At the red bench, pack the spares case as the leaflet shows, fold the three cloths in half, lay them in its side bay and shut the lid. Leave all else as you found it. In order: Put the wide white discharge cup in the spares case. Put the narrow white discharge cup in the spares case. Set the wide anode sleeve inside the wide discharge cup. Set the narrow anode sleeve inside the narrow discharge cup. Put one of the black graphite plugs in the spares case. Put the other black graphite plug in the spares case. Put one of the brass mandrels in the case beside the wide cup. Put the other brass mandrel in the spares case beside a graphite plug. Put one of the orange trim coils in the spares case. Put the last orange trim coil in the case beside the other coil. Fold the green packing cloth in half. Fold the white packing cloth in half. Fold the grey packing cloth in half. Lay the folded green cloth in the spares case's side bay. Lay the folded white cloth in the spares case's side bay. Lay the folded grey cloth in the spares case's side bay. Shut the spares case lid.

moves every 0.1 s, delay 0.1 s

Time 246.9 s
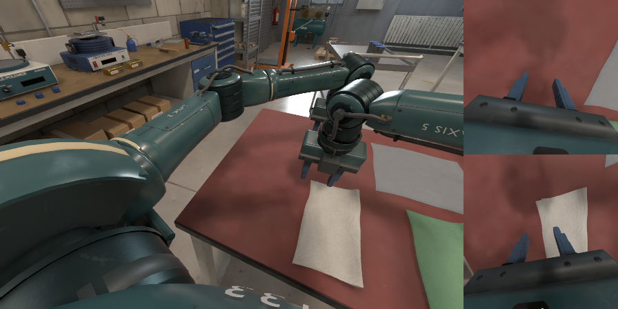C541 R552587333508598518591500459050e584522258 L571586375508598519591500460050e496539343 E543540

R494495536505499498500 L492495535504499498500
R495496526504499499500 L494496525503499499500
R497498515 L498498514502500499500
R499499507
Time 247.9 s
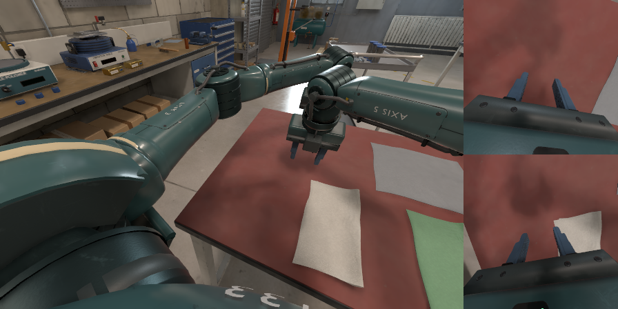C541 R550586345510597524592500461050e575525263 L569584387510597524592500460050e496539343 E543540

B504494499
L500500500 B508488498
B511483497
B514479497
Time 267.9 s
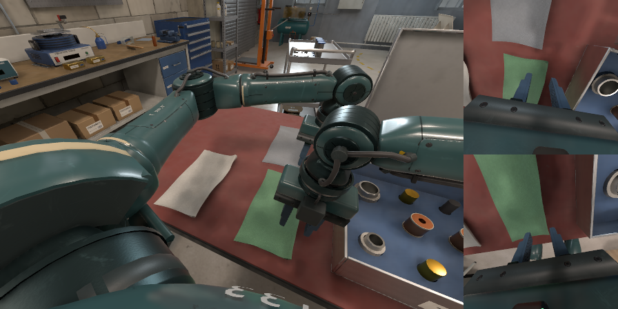C540 R532589298494600503590507457036e593518250 L553588342493600503590507457036e483542347 E543540

hold
L500500501
hold
hold
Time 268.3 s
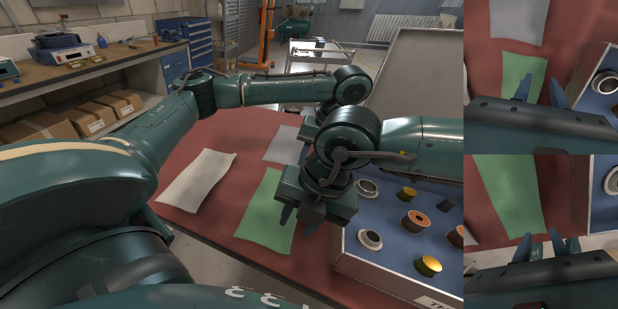C541 R532589298494600503590507457036e593518250 L553588342494600503590507457036e483542347 E543540

hold
R500501500 L500501500
R501506500 L501506499
R502512499 L502512498
R503518499 L503518497
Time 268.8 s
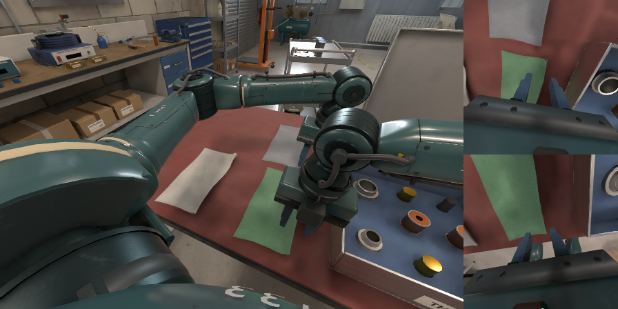C541 R532591298494600503590507457036e593519251 L553590342494600503590507457036e483543347 E543540

R504522499 L503521497
R503523500 L503523497
R501523500 L502523498
R500518500 L500518499
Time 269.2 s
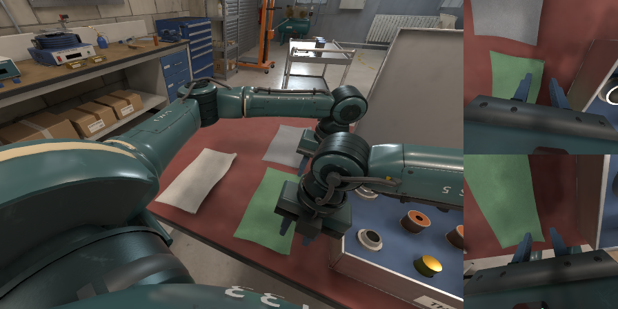C541 R533599298494600503590507457036e594523251 L554598341493600503590507457036e484547347 E543540

R500512500 L500512500
R501509500 L500509500
R501508500 L500508500
R500507500 L500507500
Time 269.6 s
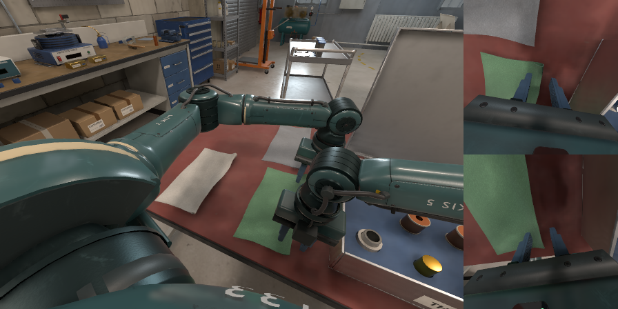C541 R534605298494600503590507457036e594526252 L554604341493600503590507457036e484550347 E543540

R500506500 L500505500
L500504500
hold
hold
R498504501500500501494 L498504501500500500494
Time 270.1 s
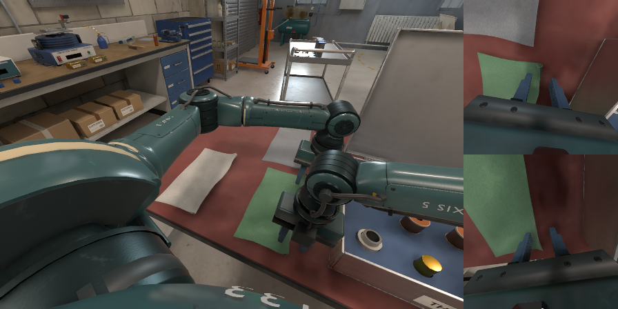C541 R534606298494600503590506457036e594527253 L555605341494600503590507457036e484550347 E543540

R497504501 L497504501
R495504502 L495503503500500501494
R493503503500500501494 L494503503
R493503503 L494503503500499501494
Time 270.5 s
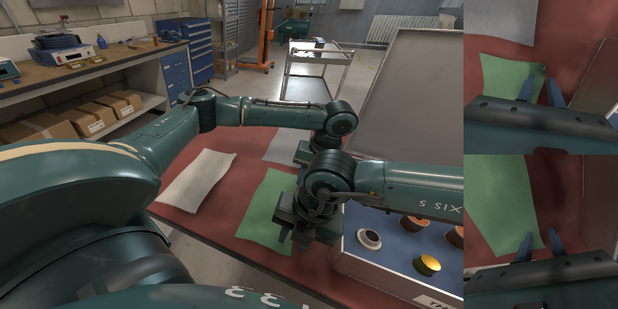C541 R533606298495600502590506457025e593527254 L554605341495600503590506457027e483551347 E543540

R495503502501500501494 L494503503
R495503502 L495503502500500501494
R496503501500500500494 L495503503
R495503502 L496503502500500501495
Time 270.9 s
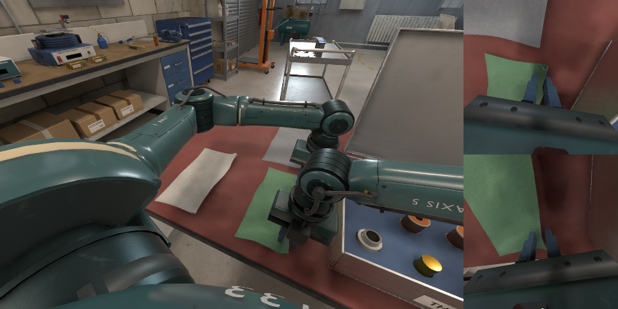C541 R531606299494600503590507457013e592527255 L552605342494600503590506457014e482551348 E543540

R496504501500500500496 L495503503
L496503502500500501497
R498504501500500501497
L498503502500500500497
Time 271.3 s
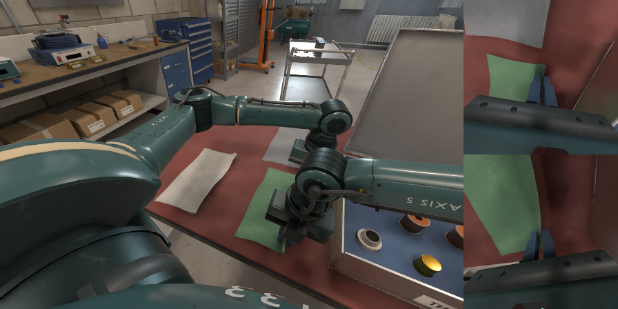C541 R530606300494600503590507457006e591527255 L551605342494600503590507457005e481551348 E543540

R498504501500500500497
hold
hold
R497496501 L497496502
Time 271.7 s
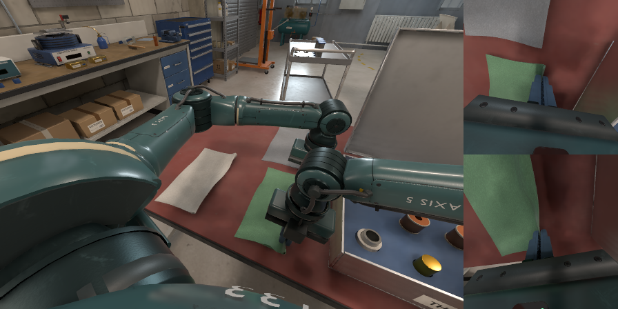C541 R530606300494600503590506457003e591527255 L551605343495600503590506457002e480551348 E543540

R497488501 L497488502500500501504
R497478501500500500500 L497478502e498485502
R498472501e498483497 L498472501e498484502
R498470501499500499500 L498469501499499499500e497487501
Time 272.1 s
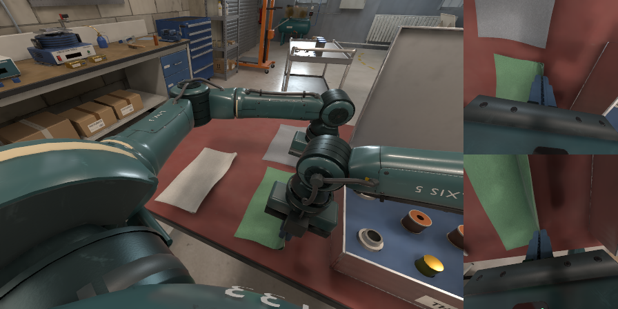C541 R529597300494600503590507457002e591523254 L550596343494600503590507457002e480545348 E543540

R498470501499500498500 L498469501498499498500e495487502
R497471500499500497500 L498472501499500498500
R498470500498500497500 L498471501499500498500
R499468501 L499468501499500497500
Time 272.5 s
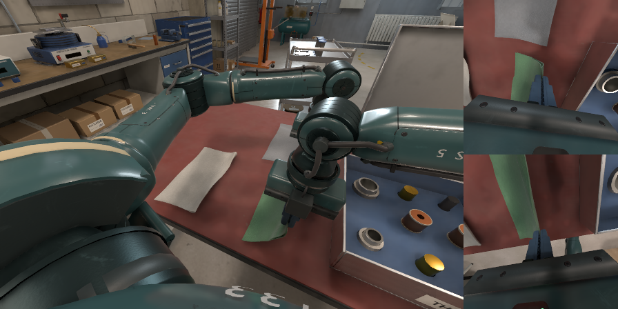C541 R528584300498600501590503457002e588515253 L549583343497600501590503457002e478540349 E543540

R499471500499500498500 L499471501499500497500
R500470500499500498500e495482497 L501471500500500498500
R501471499 L501471499502500498500e499481499
R502471499 L502470500504500498500e499476498
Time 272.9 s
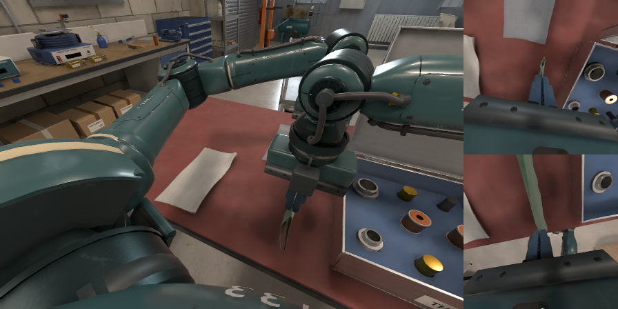C541 R528572300500600500590500457002e586510252 L549571343501600501590500457002e477535348 E543540

R503471499 L502471500504500498500e500478497
R503470499 L504470499504500498500e502474495
R503471498 L503472499504500499500e503474494
R502478498 L503477499503500499500
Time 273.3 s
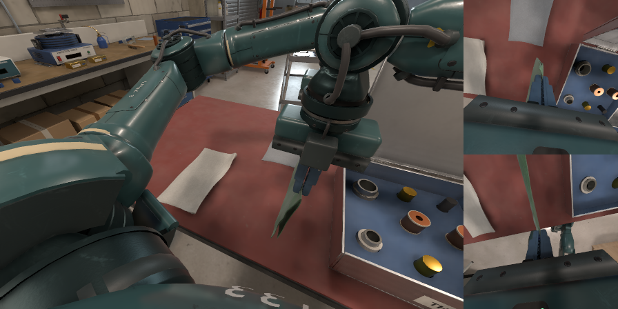C541 R530561300500600500590500457002e586506250 L550560343503600507590500457002e477527347 E543540

R501485499 L502485499502500499500
R501494500 L501493500
hold
R500500500
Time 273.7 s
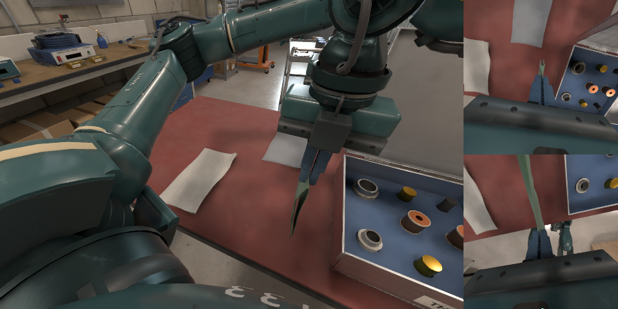C541 R530556299500600500590500457002e586503248 L551554342504600509590500457002e478522346 E543540

hold
hold
hold
hold
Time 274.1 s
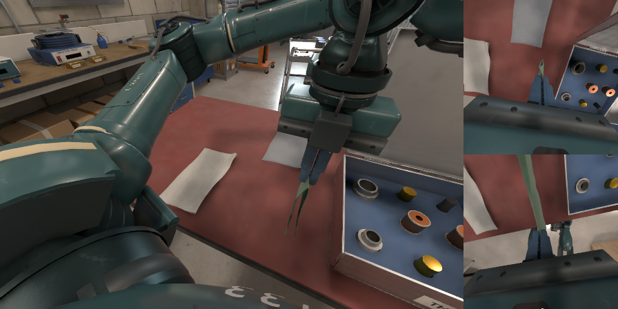C541 R530556299500600500590500457002e586503248 L551554342504600509590500457002e478522346 E543540

L501501500
hold
hold
hold
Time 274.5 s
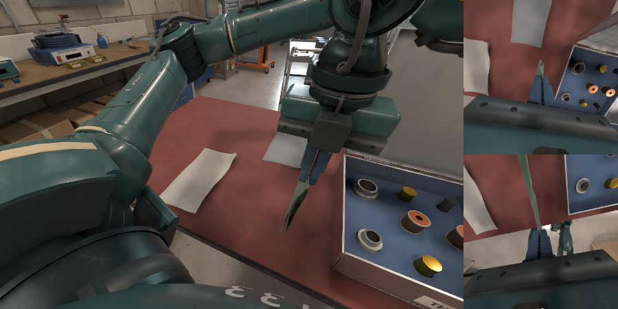C541 R530556299500600500590500457002e585503248 L551555342504600509590500457002e478522346 E543540

hold
hold
hold
hold
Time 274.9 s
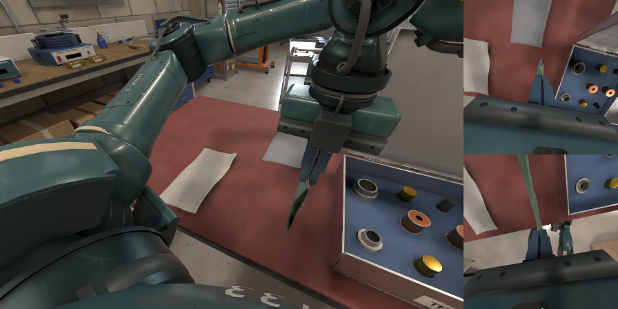C541 R530556299500600500590500457002e585503248 L551555342504600509590500457002e478522346 E543540

hold
hold
hold
hold
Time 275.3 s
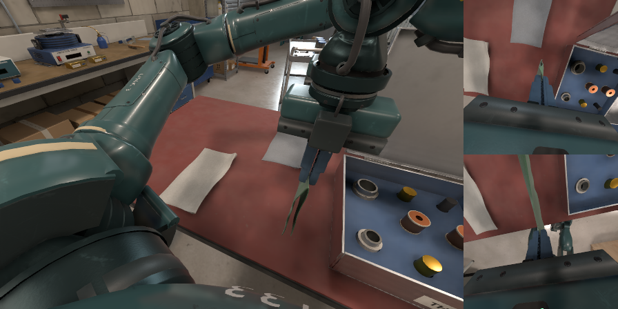C541 R530556299500600500590500457002e585503248 L551555342504600509590500457002e478522346 E543540

hold
hold
hold
hold
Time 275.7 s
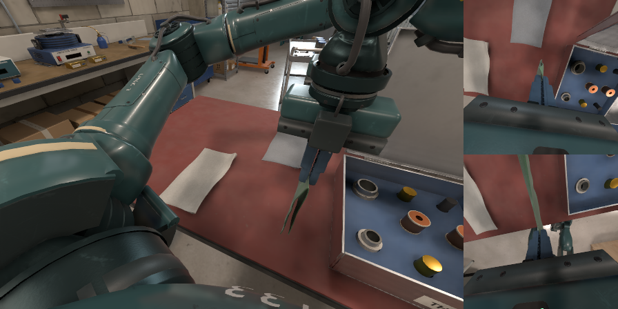C541 R530556299500600500590500457002e585503248 L551555342504600509590500457002e478522346 E543540

hold
hold
hold
hold
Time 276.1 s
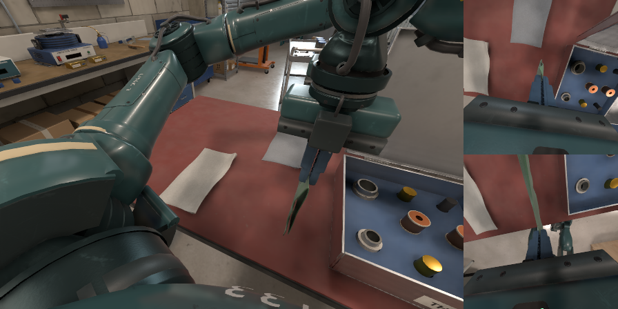C541 R530556299500600500590500457002e585503248 L551555342504600509590500457002e478522346 E543540

hold
hold
hold
hold
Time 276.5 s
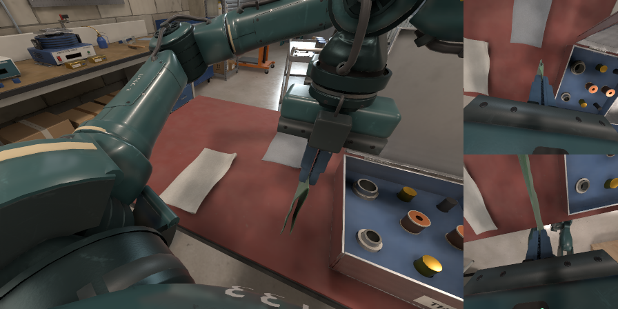C541 R530556299500600500590500457002e585503248 L551555342504600509590500457002e478522346 E543540

B501499500
B502497500
B503493500
B504489500
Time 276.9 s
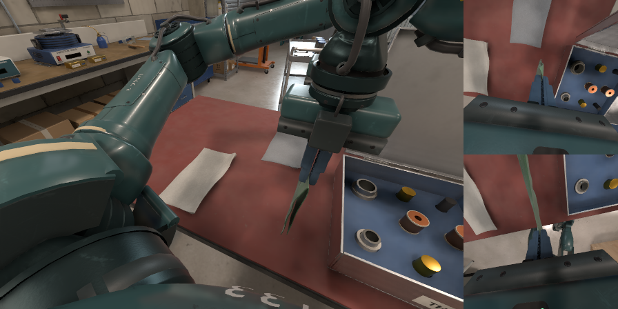C541 R530556299500600500590500457002e586503248 L551555342504600509590500457002e479522346 E543540

B506485500
B508482500
B509479500
B510476500
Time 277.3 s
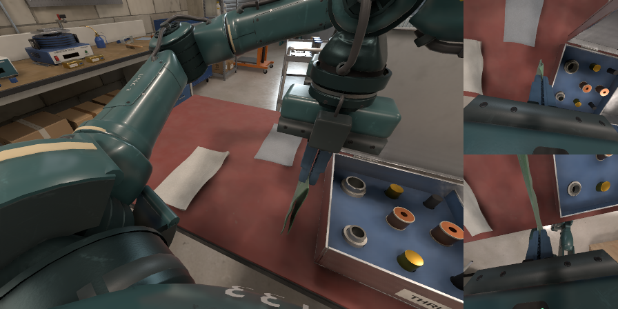C541 R530556299500600500590500457002e586503248 L551555342504600509590500457002e479522346 E543540

B511474500
B513471500
B513469501
B514467501
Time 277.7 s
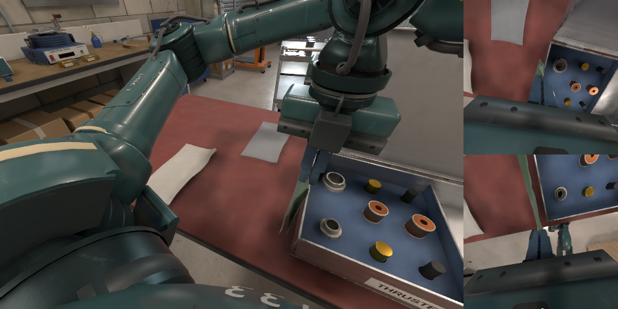C541 R530556299500600500590500457002e585503248 L551555342504600509590500457002e478522346 E543540

B515465500
B516463500
B516462500
B517460500
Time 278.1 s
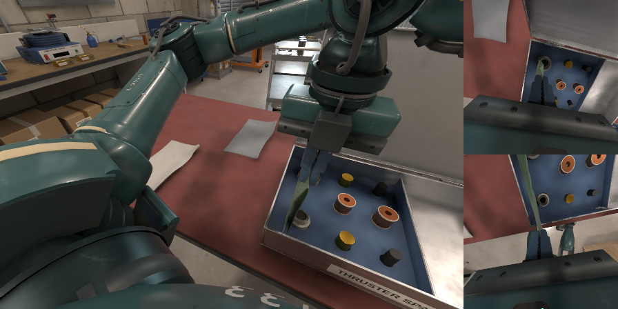C541 R530556299500600500590500457002e586503248 L551555342504600509590500457002e478522346 E543540

B517460500
B517460501
B517460501
B517460500
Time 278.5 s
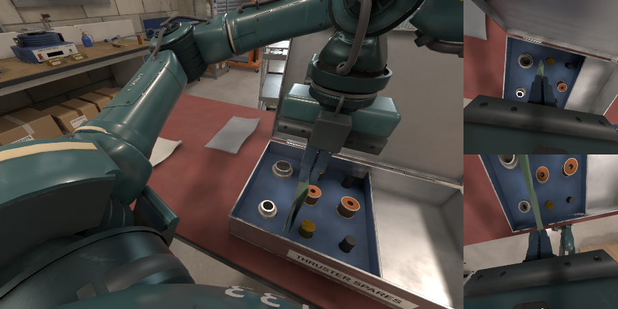C541 R530556299500600500590500457002e586503248 L551555342504600509590500457002e479522346 E543540

B517461500
B516462500
B516463500
B515464500
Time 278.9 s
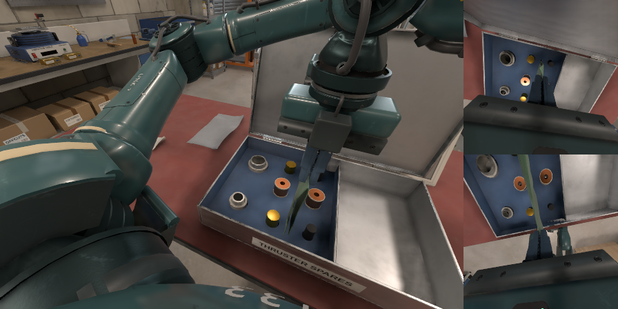C541 R530556299500600500590500457002e584503249 L551555342504600509590500457002e476522347 E543540

B514466500
B513469501
B513471501
B512473500
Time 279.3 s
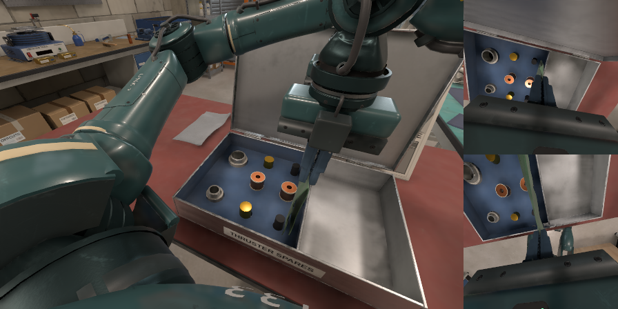C541 R530556299500600500590500457002e586503248 L551555342504600509590500457002e478522346 E543540

B510476500
B509479500
B508482500
L500500501 B506485500
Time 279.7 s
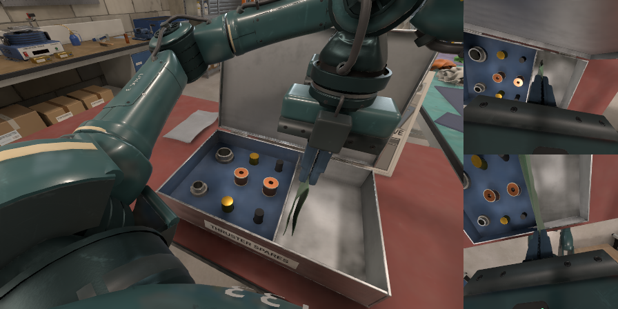C541 R530556299500600500590500457002e585503248 L551555342504600509590500457002e478522346 E543540

B505489500
B503492500
B502496500
hold
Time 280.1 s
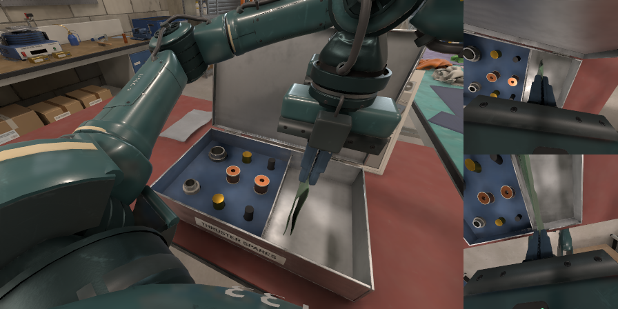C541 R530556299500600500590500457002e585503248 L551555342504600509590500457002e478522346 E543540

hold
hold
hold
hold
